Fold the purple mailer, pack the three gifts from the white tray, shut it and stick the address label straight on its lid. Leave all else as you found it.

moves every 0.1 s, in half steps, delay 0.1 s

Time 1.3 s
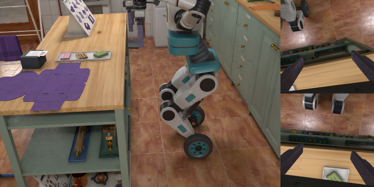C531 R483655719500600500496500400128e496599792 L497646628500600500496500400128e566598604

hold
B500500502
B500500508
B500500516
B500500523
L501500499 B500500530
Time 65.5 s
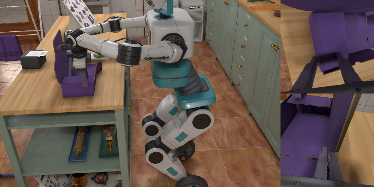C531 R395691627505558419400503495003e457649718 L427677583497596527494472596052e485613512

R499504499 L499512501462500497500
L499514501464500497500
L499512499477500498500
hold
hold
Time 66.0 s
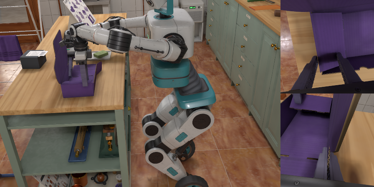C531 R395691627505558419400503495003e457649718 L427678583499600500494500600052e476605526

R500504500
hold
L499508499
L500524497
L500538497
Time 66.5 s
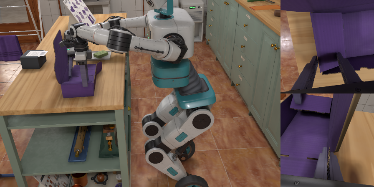C531 R395691627505558419400502496003e457649719 L427679583499600500494499600052e476605526

L500544497
L499536499
L499520499
hold
hold
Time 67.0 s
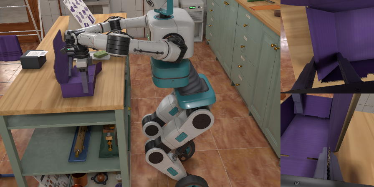C531 R395691627505558418400503496002e458649719 L427687583499600500494500600052e475609526

L501498487499500499478
L500494476
L501496482
L500498492
L500500497
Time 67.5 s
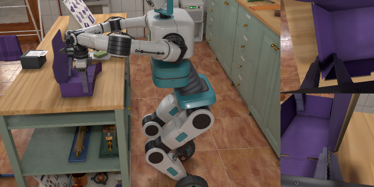C531 R395691627504557418400503496002e458649719 L427687580500600500494500600030e476609524

hold
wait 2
L501496496500500500470
L501494493
L501496493
hold
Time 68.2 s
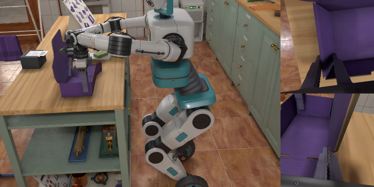C531 R395691627504556418400503497002e458650719 L427686579500600500494500600022e477609523

hold
hold
hold
L496498504501496501497
L496500504
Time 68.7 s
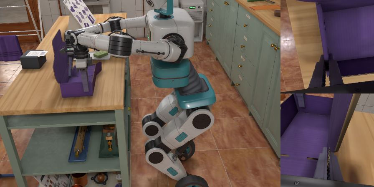C531 R395691627505557418400503496002e458649719 L428686578500600499495501600009e477609523

L494506503
L496514502
L497520503
L497524503500496500504
L497530503e496504504
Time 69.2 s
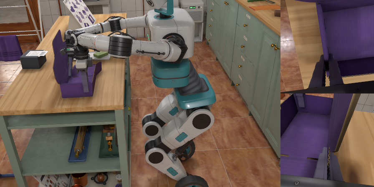C531 R395691627504558419400502496002e457649719 L428687578500600500495500600009e477609523

L497538503
L497544503
L497548503501496499504
L499546501
L500534503
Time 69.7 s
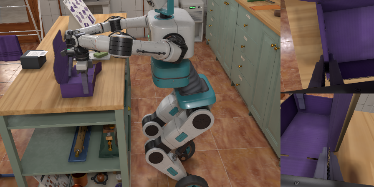C531 R395691627504558419400502496003e457649719 L427689578498600499494500600010e477610523

hold
hold
R497504500500500500500
hold
hold
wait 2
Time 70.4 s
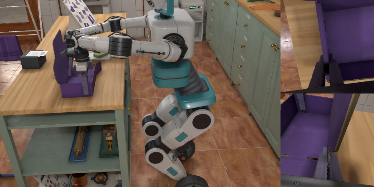C531 R395691627504558419400502496002e458649719 L427690578499600499494501600009e476610523

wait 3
R497504500500500500528 L500526503501498499490
L501516501
R497500503 L501506501
R500484524497500497500 L501504501
R501464547
R498456558 L501504501500498497500
R498458558
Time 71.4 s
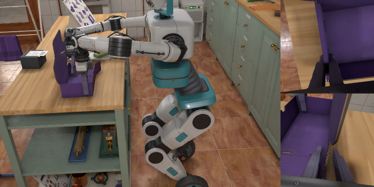C531 R395687633504557418400503497030e459648722 L427690578499600500494500600009e477610523

R497460560501508493500 L501508501
R495460558503518481500 L500510500
R496468548504528471500 L501512499
R495478538505536462500
R493482534505542459500
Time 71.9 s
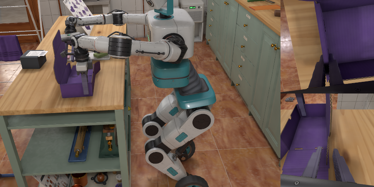C531 R394676649501559419402515510030e463642731 L427690579499600500493500600009e477610523

R494482530505540462500
R498488520503524476500
hold
hold
R499502499
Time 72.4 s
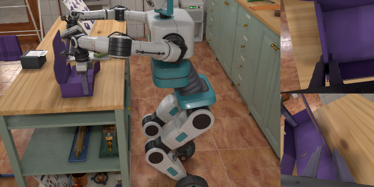C531 R393672655496562422415539536030e466637736 L427690578499600500493500600009e477610523

hold
hold
R499502499
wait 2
R491502498500512492470
R483502495501526484500
R483502495501530482500
R484500494499530480500
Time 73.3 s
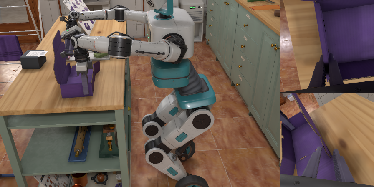C531 R391673655492563422422544544030e466637736 L427690578499600500493500600009e476610523

R483502495501530482500
R483502498501530482500e503480503
R483502498501530482500
R484502496501530482500
R484504494500530479500
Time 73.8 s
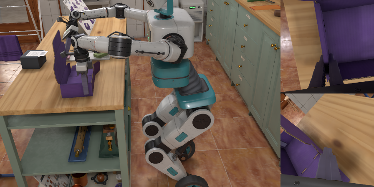C531 R387673653482565427447556563000e466633736 L427690578499600500493500600009e476610523

R485508489500526479500
R492528476502518477500
R500548462503510473500
R504556455503504470500
R511554458503502476500
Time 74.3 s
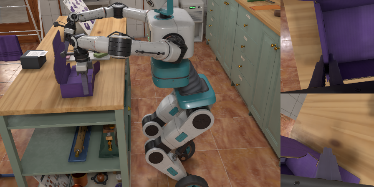C531 R385679648482571432474564573000e462631730 L427690578499600500493500600009e476610523

R530536479506502497500
R548512498508502515500
R554502500512504525500
R552502491518506525500
R549502477524508522500
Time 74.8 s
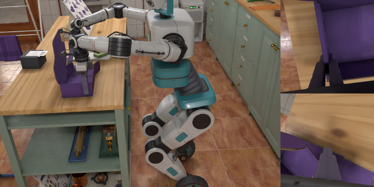C531 R394686643479575437476558578000e465630734 L427690578499600500494500600009e476610523

R541502467526510516500
R532502456527510512500e482426446
R522500450526512510500e474434428
R506500443522512509500e471452416
R490502440520510508500
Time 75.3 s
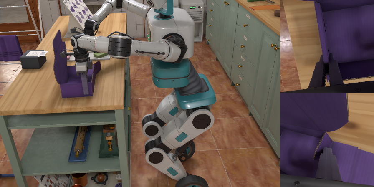C531 R404686633461583459477534591000e464612726 L427690578499600500494500600009e476610523

R471500446519510506500
R460500455516510506500
R472500474
R493496493
R509468511497498500500
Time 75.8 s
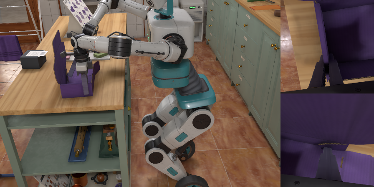C531 R398686621453585476483518597000e457607703 L427690578499600500493500600009e476610523

R525442517496498499500
R541436521495498493500
R552448523498498485500
R568470527502498474500
R580492528506500467500
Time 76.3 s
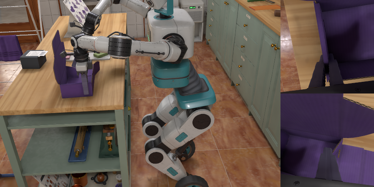C531 R407673626458587473483522596000e462602713 L427690578499600500493500600009e476610523

R585502529506500464500e512494519
R588502529504500463500
R588502529505500462500
R586506530506500464500
R579530532504500471500
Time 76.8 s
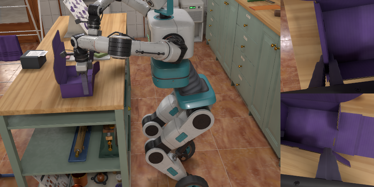C531 R430672634487596477490522597000e465601719 L427690578499600500493500600009e476610523

R566554531503500481500
R533568520
R498564511
R465540520e495518506
R445514531
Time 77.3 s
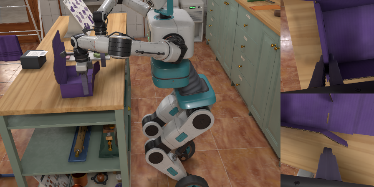C531 R442685640501598479493521598000e465607725 L427690578499600500493500600009e476610523

R436502525
R433500514
R435500492
R441500473
R454500452
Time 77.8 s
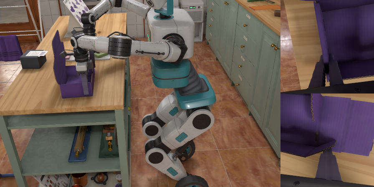C531 R426687645502598479493521598000e462611723 L427690578500600500492500600009e476610523

R469500439
R489502433
R510502433
R534500442
R548500457e502482483
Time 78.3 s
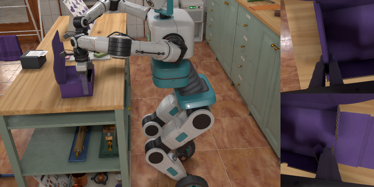C531 R420687629502598480493520598000e456612707 L427690578500600500492500600009e476610523

R532500477e502486491
R511500494e501496499
R503502497
hold
hold
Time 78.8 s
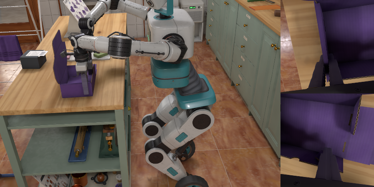C531 R427687623501598480493520598000e457609705 L427690578500600500495500600009e476610523

R492470512
R483438525
R479432543496500499500
R481446559491500498500
R485466576483500498500
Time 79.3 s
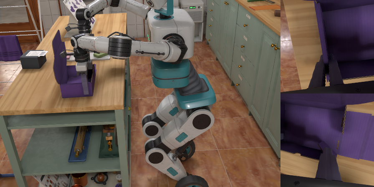C531 R424675630501597477493523597000e459606709 L427690578500600500494500600009e476610523

R490482591479500497500
R493488599477500498500
R494490598477500498500e552532594
R493494597476500497500e553534581
R493500597476500497500 L500506500
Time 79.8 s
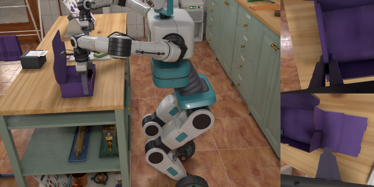C531 R421669656502590457494543590000e470613736 L427690578500600500493500600009e476610523

R493516594477500498500 L500476500
R494534587479500497500 L500442500
R497554565483500498500 L500420503
R497566538489500500500 L501422501
R499566507 L500454500
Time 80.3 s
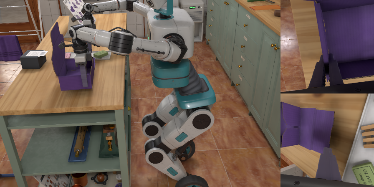C531 R419678678504579439495561579000e483626752 L427677578500600500493500600009e478606523

R499558483 L500486500
R501540466
R504524460500500500500
R503512476
R501504493 L499500501501500501500
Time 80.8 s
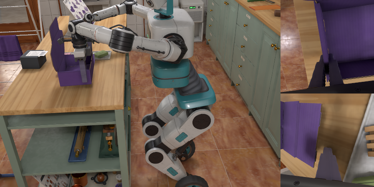C531 R420690672504579439494562579000e482631751 L427673578500600499493501600009e479604524

hold
L500500500
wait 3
R499498501
hold
R500500500
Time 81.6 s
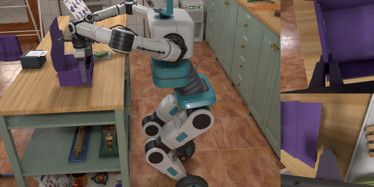C531 R420690672504579439495562579000e482631751 L427673578500600500493500600009e479604524

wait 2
R502478486493500499500 L500524500
R502456472487500499500e496488496 L500546500
R501450466486500498500 L499554499
R504450460484498499500 L499552504
R504452460484498499500 L500552503e494516497
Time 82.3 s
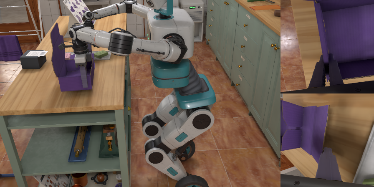C531 R420682667504574433495567574000e481629751 L427682578500600499493501600009e478607523

R503456464486500498500 L500550500e494512500
R500472479490502499500 L501530499
L501510499
hold
hold
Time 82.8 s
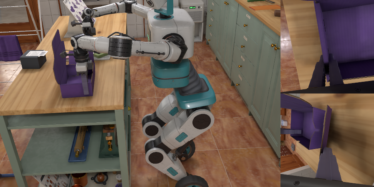C531 R421674660505567426496574567000e481629750 L427690579499600501493499600009e477610522

R500496470489498500540
R502492439479498500540
R503492429480500498540 L501510499497500500500
R504490430483500498540
R504494433489500498540
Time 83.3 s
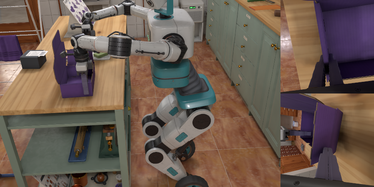C531 R421672648506557418496582556010e478631748 L427690579500600500493500600009e476610523

R504500436494500500531
R502506445
R502512456501500501500
R502512472516500501500e479468475
R501510484530500500500e476444467
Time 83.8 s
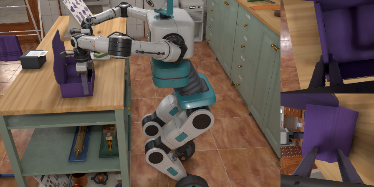C531 R422673633506555417496583555052e472633743 L427690579499600501493499600009e477610523

R500508492537500501500e477440463
R500510494538500503500e478442458
R500510494538500503500
R500510494538500503500
R501510496541500502500
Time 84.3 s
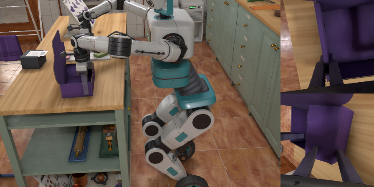C531 R423675631504580440494561579052e466618732 L427690579500600500493500600009e476610523

R500510497541500502500
R500510497538500503500
R499512499538500503500
R499512499538500503500
R499512499538500503500
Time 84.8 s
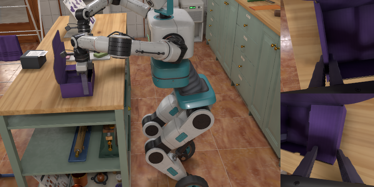C531 R423677630502596472493528596052e461605714 L427690579500600500493500600009e476610523

R499512499538500503500
R499508499536500503500
R499506501523500502500
R499504501
hold
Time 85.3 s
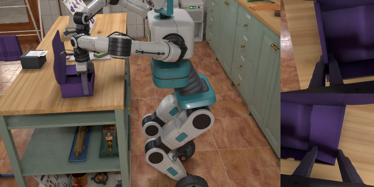C531 R423679630500600500492500600052e460599694 L427690579500600500493500600009e476610523

hold
R499518499
R499534501
R499542501
R500540500
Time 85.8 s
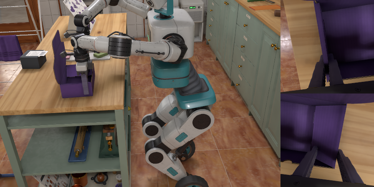C531 R423683630500600500493500600052e459600694 L427690579499600500493500600009e476610523

R500526500
hold
R499504501
hold
hold
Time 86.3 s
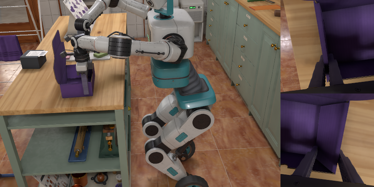C531 R423687630500600500493500600052e458603694 L427690579500600500493500600009e476610523

hold
R499498513500500500478
R498496523
R497496519
hold
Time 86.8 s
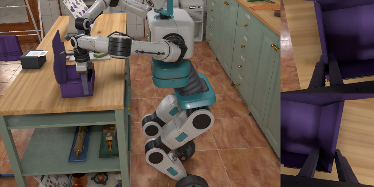C531 R423687633500600499493501600031e458602697 L427690579499600500493500600009e476610523

hold
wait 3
R497496506503500500469
R498494509
R499496507
R499498504500500500500
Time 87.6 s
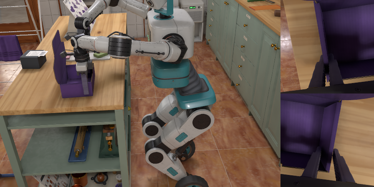C531 R422686634500600500493500600031e458602697 L427690579499600500493500600009e476610523

hold
hold
hold
hold
hold
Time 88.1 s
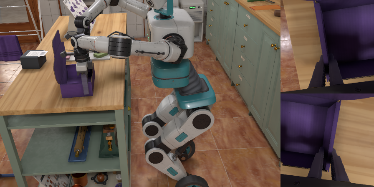C531 R422685634500600498493502600017e459602699 L427690579499600500493500600009e476610523

hold
R500502503506500500515
hold
hold
hold
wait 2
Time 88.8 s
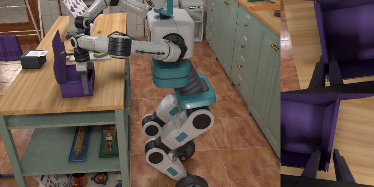C531 R422686634500600499493501600032e459602699 L427690579499600500493500600009e476610523

hold
hold
R500506497
R500514492
R500524492500500500500
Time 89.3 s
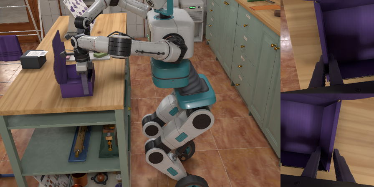C531 R422686634500600500493500600032e459602698 L427690579499600500493500600009e476610523

R498528496
R499524499
hold
hold
hold
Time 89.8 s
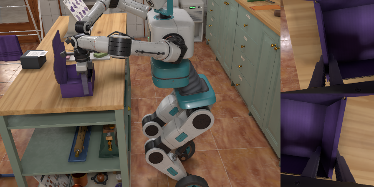C531 R422691633500600500493500600032e457604696 L427690579499600500493500600009e476610523

R500500506500500500468
R499498510
R498496509e504490504
hold
R500498497
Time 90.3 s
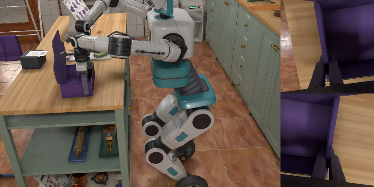C531 R422691635500600500493500600008e458603698 L427690579499600500493500600009e476610523

hold
R500498497
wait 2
R500500497497500500504
hold
R498506496
R498512496
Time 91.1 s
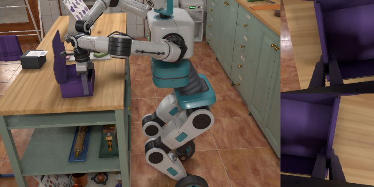C531 R422691635500600500493500600009e458603697 L427690579499600500493500600009e476610523

R500516497500500500500
R500522497
R500528497
R500534497
R500540497
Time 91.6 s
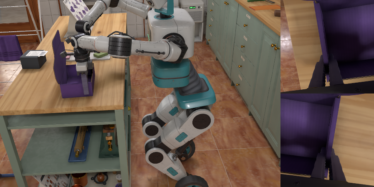C531 R422691635500600500493500600009e458603697 L427690579499600500493500600009e476610523

R500544497499500499504
R500544497
hold
hold
hold
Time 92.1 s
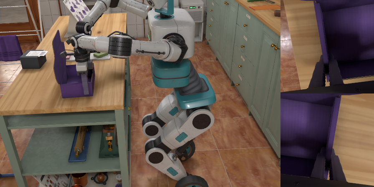C531 R422692635499600500493500600009e457604697 L427690579499600500493500600009e476610523

hold
hold
R501516499500500497525 L499506499500502500525
R501502499 L499500499
R503494497
